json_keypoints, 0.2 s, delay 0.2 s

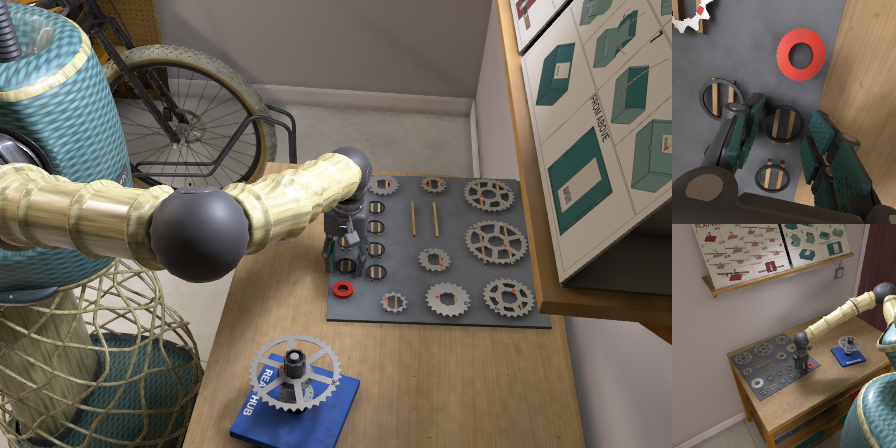R 645 -2 33, 0 0 -100, -100 1 0, 49. Camera 766 -997 1044, -10 73 -67, 99 15 1
{"arm": {"points": [644.7, -2.1, 152.9, 679.6, -2.7, 33.1, 610.9, -1.9, 32.8]}}

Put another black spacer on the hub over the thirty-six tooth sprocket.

{"arm": {"points": [644.9, -2.5, 152.7, 671.3, -3.2, 32.8, 619.6, -2.1, 32.6]}}
